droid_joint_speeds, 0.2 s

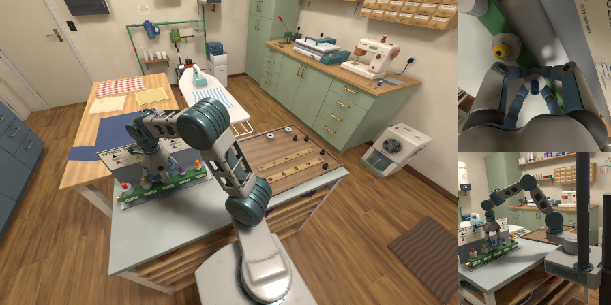R joints 8 -46 23 97 0 60 117, 541 225 96, 0 0 -100, 19 -98 0, 37, tips 0 -27 158, 28 0 157, 0 29 157, -29 0 158. Torso joints 590. Base. Head -23 46. Camera 15 133 703, 64 -27 -72, -39 -92 0

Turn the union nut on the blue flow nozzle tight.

[-0.01, 0.01, 0.02, -0.01, 0.00, 0.00, 0.01, 0.72, 0.000, -0.020, 0.002, 0.026, 0.000, 0.002, 0.000, 0.025, 0.001, -0.026, 0.000, 0.002, 0.000, 0.000, 0.000, 0.00, 0.00, 0.00]
